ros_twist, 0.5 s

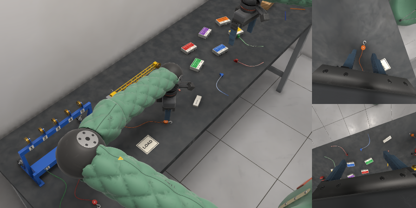R 665 -364 1093, 0 0 -100, 0 100 0, 110. L 703 -9 871, 0 0 -100, -73 68 0, 44. Camera 147 626 1894, 46 -47 -76, -69 -72 3

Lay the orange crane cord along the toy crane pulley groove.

right_twist: {linear: {x: 0.001, y: 0.000, z: 0.000}, angular: {x: 0.00, y: 0.00, z: 0.00}}
right_gripper: {position: 0.110}
left_twist: {linear: {x: 0.003, y: -0.001, z: -0.074}, angular: {x: 0.00, y: 0.00, z: -0.02}}
left_gripper: {position: 0.044}
